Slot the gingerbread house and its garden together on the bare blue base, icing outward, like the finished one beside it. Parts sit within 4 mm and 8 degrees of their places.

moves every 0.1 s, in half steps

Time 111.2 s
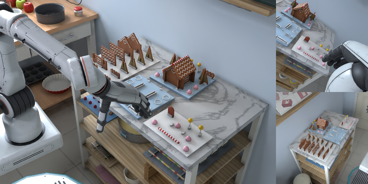C537 R487693466501600500581500559136t521485675i530648677m506649678r482650673l460647646e384621507

R499500502
E490499
E468495
E443492
E433490
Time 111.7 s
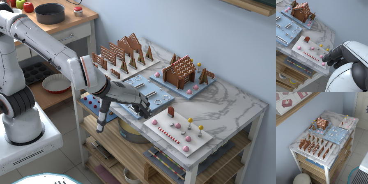C537 R487693466500600500581500559136t521485675i530648677m506649678r482650673l460647646e384621507

R500498500 E445492
hold
hold
hold
hold
hold
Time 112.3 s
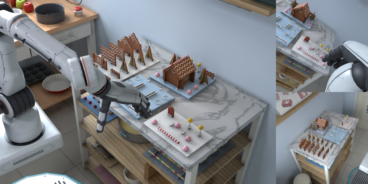C537 R487693466500600500581500559136t521485675i530648677m506649678r482650673l460647646e384621507

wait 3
Ri501500500m501500500r500485502l500497502
Ri503500500m502500500r501441491l502469509
Rm503500500r502416458l509424494
Ri503501500r503428424l511413455
Rr501467433l506445432
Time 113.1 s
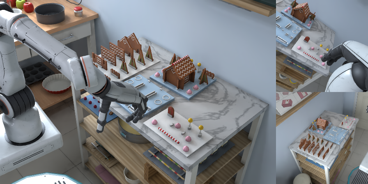C537 R487693466500600500581500559136t521485675i533649677m508649678r484563631l468571639e384621507

Rr501494464l502484451
Rl501501481
Ri500499500r501500497l501501494
R498502508t500506502i500494501m500494500l501501494
R497504518t500511502i500489501m500488500l500501496
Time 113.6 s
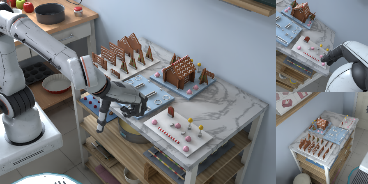C537 R487694466500600500581500559136t521485675i534643679m509648678r486557594l470555586e384621508

R494508531t500511501i500493499m500488500
R491512545500498500500t500511500i500496498m500488500
R489514559t500509499i500494498m500488500
R487518567t500511500i500489500m500488500
R486520573500498500500t500512500i500488500m500488500
